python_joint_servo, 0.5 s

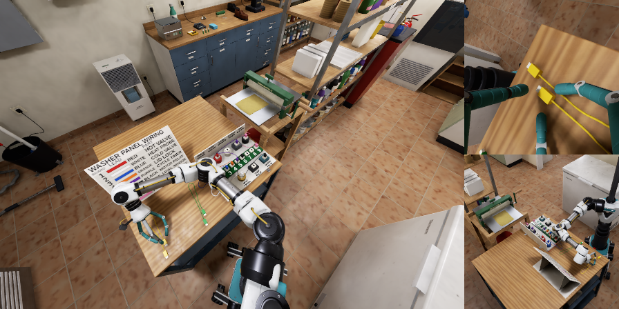R joints 88 33 -68 87 124 -105 95, 533 -52 33, -60 38 -70, 60 -38 -71, 42, tips 0 -27 199, 24 13 200, -24 14 199. Torso joints 196. Base. Head -71 56. Camera 183 -74 902, 17 -53 -83, -95 -32 0
arm.servo_j([1.537, 0.575, -1.186, 1.519, 2.159, -1.825, 1.650])
arm.gripper.move(0.042)
arm.move_thumb(0.000, -0.027, 0.199)
arm.move_index(0.024, 0.013, 0.200)
arm.move_middle(-0.024, 0.014, 0.199)
torso.move(0.196)
base.move(0.000, 0.000, 0.000)
head.move(-1.246, 0.975)

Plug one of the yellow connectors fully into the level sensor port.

arm.servo_j([1.505, 0.582, -1.196, 1.549, 2.136, -1.793, 1.647])
arm.gripper.move(0.023)
arm.move_thumb(0.000, -0.017, 0.199)
arm.move_index(0.015, 0.008, 0.200)
arm.move_middle(-0.016, 0.009, 0.199)
